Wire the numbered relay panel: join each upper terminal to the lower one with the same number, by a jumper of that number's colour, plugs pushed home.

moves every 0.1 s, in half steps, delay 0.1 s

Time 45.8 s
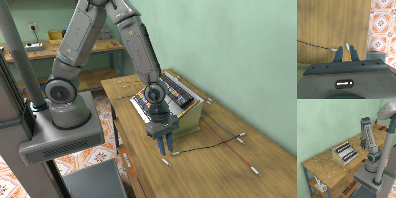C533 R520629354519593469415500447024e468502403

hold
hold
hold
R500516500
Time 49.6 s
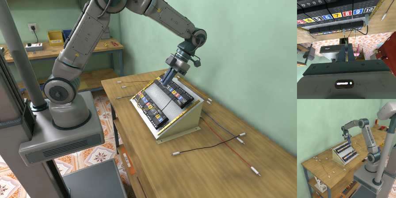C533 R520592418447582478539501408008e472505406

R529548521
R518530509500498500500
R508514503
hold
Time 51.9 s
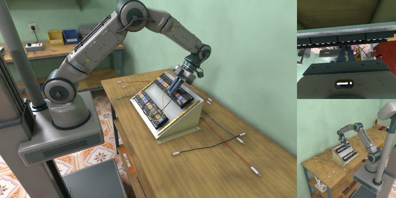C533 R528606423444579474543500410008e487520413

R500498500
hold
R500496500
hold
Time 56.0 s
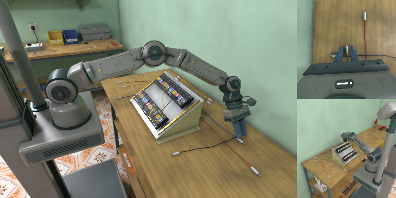C533 R605636381526583450412500453022e507557419

R501524502
R500514500
hold
hold
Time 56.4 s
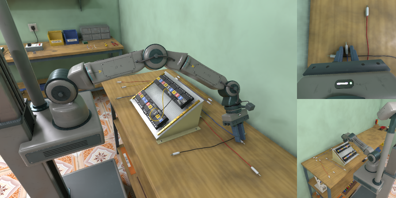C533 R605641381526583450412500453022e508560418

hold
R500502500500500500478
hold
hold
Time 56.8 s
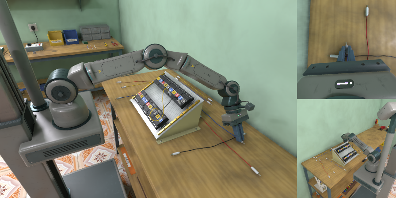C533 R605641381527583450412500453007e508560418

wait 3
R500490500
R499476498501496502500
R493446490506490504500
R483426480510482506500
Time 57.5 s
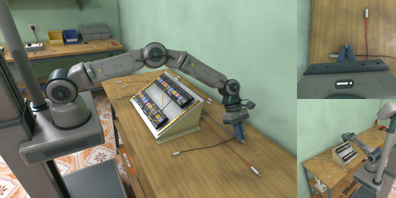C533 R605638381527583451413499451007e507558418

R469416462516472510500
R457422448521462514500
R448426434523456519500
R443430433523450524500
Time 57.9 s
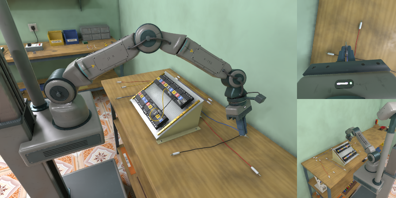C533 R598622373529590467425500434007e502539408

R441434433523446527500e459444380
R439434433522444529500e464468386
R437434429519444533500
R437434429516442537500
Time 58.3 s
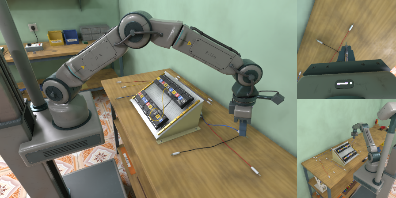C533 R586609359519598490454500411007e494527385

R435434430511442539500
R433436426508442538500
R434432424504444538500
R433432422501446538500
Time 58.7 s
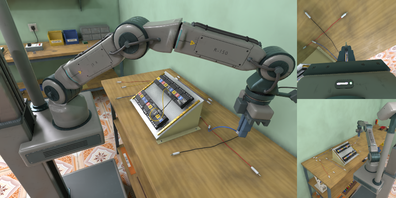C533 R574595345496600500493500400007e492530372

R434432419497450538500
R434432419493454535500
R433434422492458529500
R434440433492464524500
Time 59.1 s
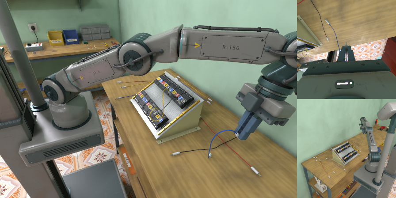C533 R561581328474596492527500404007e496539366

R437460465493476517500
R445488501497486511500
R446508534496494506500
R448522565
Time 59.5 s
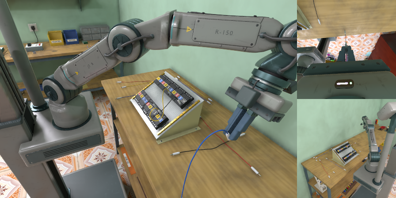C533 R549575323465593484542500409007e490530366

R449530589500500500500
R450528604
R447526603
R448528601
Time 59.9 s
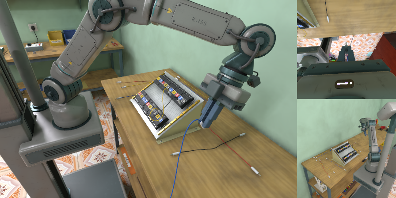C533 R539580341466592483543500409007e478512375

R446534597
R444542594
R444548592
R445552591
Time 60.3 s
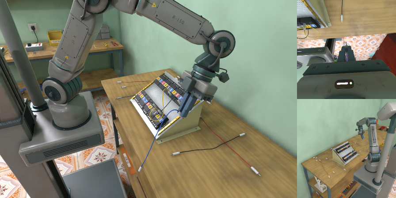C533 R527588360465592484542500409007e468503384

R448550592500500500500
R453548593
R459548595
R469554592e503498519
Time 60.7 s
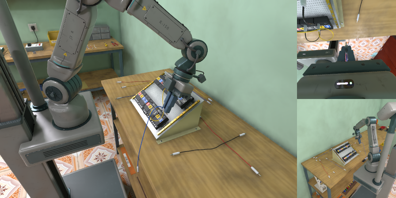C533 R517598378466592483542499409007e462499391

R482558583
R501560563
R515556542
R517540520
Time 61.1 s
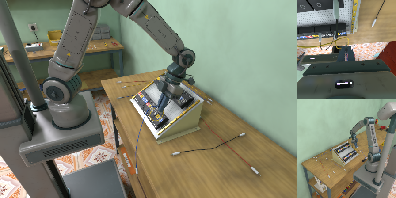C533 R514610393465592483542500409007e465500395

R512524510
hold
hold
hold
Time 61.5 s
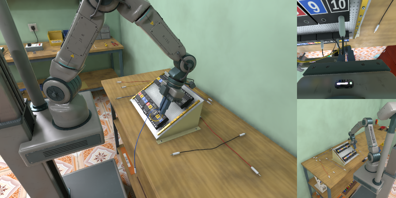C533 R516614395465592484542500409007e470503396

hold
hold
hold
hold
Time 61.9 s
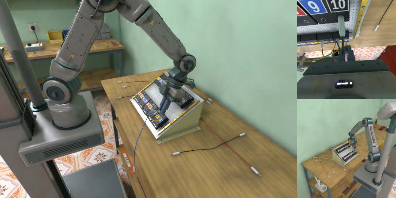C533 R516614395465592484542500409007e470503395

hold
hold
hold
hold
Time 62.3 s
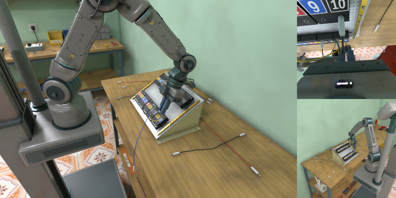C533 R516614395465592484542500409007e470503395

hold
hold
hold
hold
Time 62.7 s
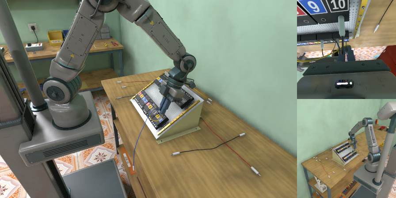C533 R516614395465592484542500409007e470503395

hold
hold
hold
R500488500
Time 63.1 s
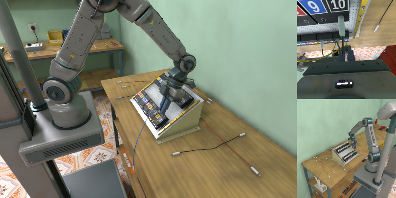C533 R516614395465592484542500409007e470503395

R500472500
R497442499
R494416496
R487394493
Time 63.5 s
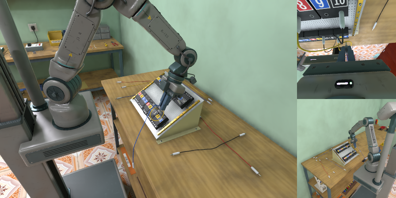C533 R516606395466592484542500409007e466501396

R482386491
R478384491
R477384489
R480386483
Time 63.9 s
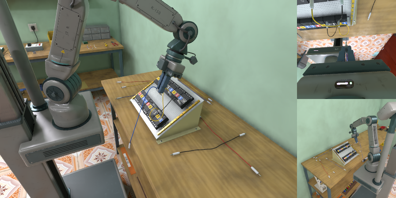C533 R512584393466593484542500409007e453495396

R486388473
R500400455
R514416435
R531442415
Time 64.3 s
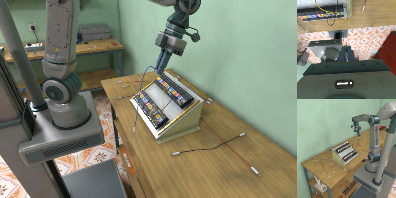C533 R511562387466593484542500409007e444491396

R542466402
R553490397
R557506397
R558518398
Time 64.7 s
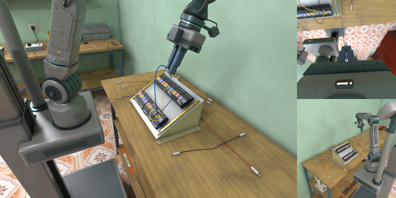C533 R520556368465592484542500409007e451494391

R558524398
R559528400e570548448
R559530400e570554444
R559530400
